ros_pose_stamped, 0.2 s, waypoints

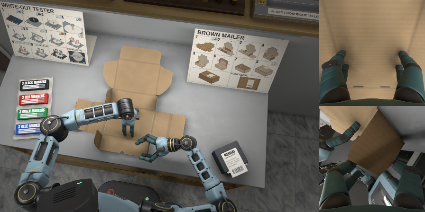R 340 -97 906, -21 93 -30, -79 -35 -50, 54, tips 19 -34 131, 19 37 131, -19 34 131, -19 -34 131. L 475 -15 835, 0 0 -100, 100 0 0, 112, tips 19 66 131, 19 -65 131, -19 -65 131, -19 67 131. Base. Camera 122 -240 2165, 33 7 -94, 17 -99 -2
right_pose: {position: {x: 0.3400, y: -0.0968, z: 0.9056}, orientation: {x: -0.745, y: 0.311, z: 0.343, w: 0.480}}
right_gripper: {position: 0.0545}
right_thumb: {thumb_x: 0.0185, thumb_y: -0.0338, thumb_z: 0.1310}
right_index: {index_x: 0.0186, index_y: 0.0369, index_z: 0.1307}
right_middle: {middle_x: -0.0186, middle_y: 0.0335, middle_z: 0.1305}
right_ring: {ring_x: -0.0186, ring_y: -0.0340, ring_z: 0.1309}
left_pose: {position: {x: 0.4752, y: -0.0148, z: 0.8347}, orientation: {x: -0.707, y: -0.707, z: -0.002, w: 0.002}}
left_gripper: {position: 0.1117}
left_thumb: {thumb_x: 0.0187, thumb_y: 0.0660, thumb_z: 0.1306}
left_index: {index_x: 0.0186, index_y: -0.0652, index_z: 0.1311}
left_middle: {middle_x: -0.0186, middle_y: -0.0654, middle_z: 0.1314}
left_ring: {ring_x: -0.0186, ring_y: 0.0670, ring_z: 0.1307}
base: {forward: 0.0000, left: 0.0000, turn_left: 0.000}

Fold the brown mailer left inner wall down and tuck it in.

right_pose: {position: {x: 0.3655, y: -0.0965, z: 0.9195}, orientation: {x: -0.714, y: 0.349, z: 0.410, w: 0.448}}
right_gripper: {position: 0.0420}
right_thumb: {thumb_x: 0.0185, thumb_y: -0.0332, thumb_z: 0.1310}
right_index: {index_x: 0.0186, index_y: 0.0340, index_z: 0.1316}
right_middle: {middle_x: -0.0186, middle_y: 0.0338, middle_z: 0.1305}
right_ring: {ring_x: -0.0186, ring_y: -0.0345, ring_z: 0.1309}
left_pose: {position: {x: 0.4756, y: -0.0136, z: 0.8284}, orientation: {x: -0.705, y: -0.710, z: -0.003, w: 0.001}}
left_gripper: {position: 0.1003}
left_thumb: {thumb_x: 0.0187, thumb_y: 0.0643, thumb_z: 0.1311}
left_index: {index_x: 0.0186, index_y: -0.0611, index_z: 0.1325}
left_middle: {middle_x: -0.0186, middle_y: -0.0584, middle_z: 0.1337}
left_ring: {ring_x: -0.0186, ring_y: 0.0635, ring_z: 0.1319}
